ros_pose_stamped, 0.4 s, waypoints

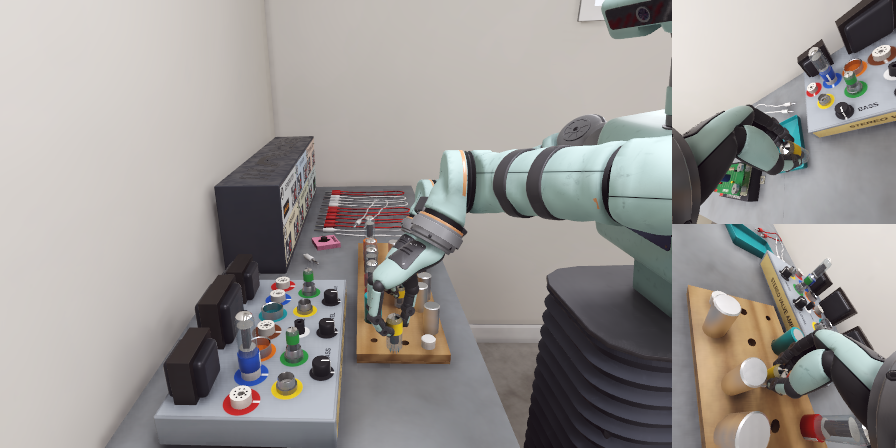R 496 -64 61, 0 1 -100, 82 58 0, 15, tips 12 23 105, 18 51 106, 3 50 105. L 536 239 182, 0 0 -100, -86 -50 0, 15, tips 13 -23 105, 18 -51 105, 4 -50 105. Base. Camera 579 711 494, 5 -94 -35, -100 -4 -3
right_pose: {position: {x: 0.4958, y: -0.0641, z: 0.0606}, orientation: {x: -0.459, y: -0.888, z: -0.003, w: 0.001}}
right_gripper: {position: 0.0146}
right_thumb: {thumb_x: 0.0122, thumb_y: 0.0234, thumb_z: 0.1048}
right_index: {index_x: 0.0181, index_y: 0.0512, index_z: 0.1064}
right_middle: {middle_x: 0.0030, middle_y: 0.0501, middle_z: 0.1055}
left_pose: {position: {x: 0.5361, y: 0.2390, z: 0.1821}, orientation: {x: 0.867, y: -0.498, z: 0.000, w: 0.001}}
left_gripper: {position: 0.0151}
left_thumb: {thumb_x: 0.0126, thumb_y: -0.0226, thumb_z: 0.1047}
left_index: {index_x: 0.0178, index_y: -0.0507, index_z: 0.1053}
left_middle: {middle_x: 0.0035, middle_y: -0.0499, middle_z: 0.1051}
base: {forward: 0.0000, left: 0.0000, turn_left: 0.000}

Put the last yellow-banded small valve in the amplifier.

right_pose: {position: {x: 0.5000, y: -0.0665, z: 0.1161}, orientation: {x: -0.459, y: -0.888, z: -0.003, w: 0.000}}
right_gripper: {position: 0.0003}
right_thumb: {thumb_x: 0.0142, thumb_y: 0.0314, thumb_z: 0.1027}
right_index: {index_x: 0.0175, index_y: 0.0447, index_z: 0.1043}
right_middle: {middle_x: 0.0040, middle_y: 0.0480, middle_z: 0.1044}
left_pose: {position: {x: 0.5362, y: 0.2392, z: 0.1819}, orientation: {x: 0.867, y: -0.498, z: 0.000, w: 0.001}}
left_gripper: {position: 0.0001}
left_thumb: {thumb_x: 0.0127, thumb_y: -0.0291, thumb_z: 0.1034}
left_index: {index_x: 0.0173, index_y: -0.0459, index_z: 0.1036}
left_middle: {middle_x: 0.0041, middle_y: -0.0475, middle_z: 0.1037}
base: {forward: 0.0001, left: 0.0000, turn_left: 0.000}
